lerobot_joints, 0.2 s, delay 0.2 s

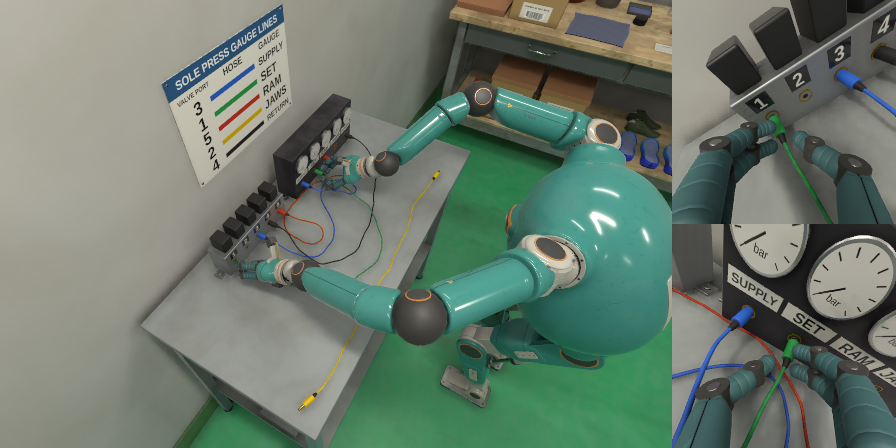R joints 134 17 -119 68 -126 45 -19, 727 106 46, 83 12 -54, 41 -79 45, 15, tips 0 -18 145, 12 17 146, -12 13 145. L joints 120 93 -120 87 -141 10 -46, 693 501 46, 84 2 -54, -27 -85 -45, 16, tips 0 18 146, 12 -16 146, -12 -14 145. Torso joints 379. Base. Camera 182 844 945, 35 -51 -78, -82 -57 1
{"right_j1.pos": 134.5, "right_j2.pos": 17.3, "right_j3.pos": -119.1, "right_j4.pos": 67.9, "right_j5.pos": -126.3, "right_j6.pos": 45.5, "right_j7.pos": -18.7, "right_grip.pos": 12, "right_thumb_x.pos": 0.0, "right_thumb_y.pos": -17.6, "right_thumb_z.pos": 145.2, "right_index_x.pos": 11.5, "right_index_y.pos": 16.5, "right_index_z.pos": 146.3, "right_middle_x.pos": -11.5, "right_middle_y.pos": 13.3, "right_middle_z.pos": 145.0, "left_j1.pos": 120.2, "left_j2.pos": 93.2, "left_j3.pos": -120.3, "left_j4.pos": 87.2, "left_j5.pos": -140.7, "left_j6.pos": 10.2, "left_j7.pos": -46.4, "left_grip.pos": 13, "left_thumb_x.pos": 0.0, "left_thumb_y.pos": 18.0, "left_thumb_z.pos": 145.5, "left_index_x.pos": 11.5, "left_index_y.pos": -16.5, "left_index_z.pos": 146.3, "left_middle_x.pos": -11.5, "left_middle_y.pos": -13.9, "left_middle_z.pos": 145.1, "t1.pos": 378.6, "forward.pos": 0.0, "left.pos": 0.0, "turn_left.pos": 0.0}

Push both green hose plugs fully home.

{"right_j1.pos": 134.4, "right_j2.pos": 17.3, "right_j3.pos": -119.1, "right_j4.pos": 67.8, "right_j5.pos": -126.3, "right_j6.pos": 45.4, "right_j7.pos": -18.7, "right_grip.pos": 13, "right_thumb_x.pos": 0.0, "right_thumb_y.pos": -18.1, "right_thumb_z.pos": 145.1, "right_index_x.pos": 11.5, "right_index_y.pos": 16.0, "right_index_z.pos": 146.3, "right_middle_x.pos": -11.5, "right_middle_y.pos": 16.2, "right_middle_z.pos": 146.3, "left_j1.pos": 120.3, "left_j2.pos": 93.2, "left_j3.pos": -120.4, "left_j4.pos": 87.2, "left_j5.pos": -140.6, "left_j6.pos": 10.1, "left_j7.pos": -46.4, "left_grip.pos": 0, "left_thumb_x.pos": 0.0, "left_thumb_y.pos": 7.2, "left_thumb_z.pos": 144.5, "left_index_x.pos": 11.5, "left_index_y.pos": -14.3, "left_index_z.pos": 146.3, "left_middle_x.pos": -11.5, "left_middle_y.pos": -6.2, "left_middle_z.pos": 145.4, "t1.pos": 378.6, "forward.pos": 0.0, "left.pos": 0.1, "turn_left.pos": 0.0}
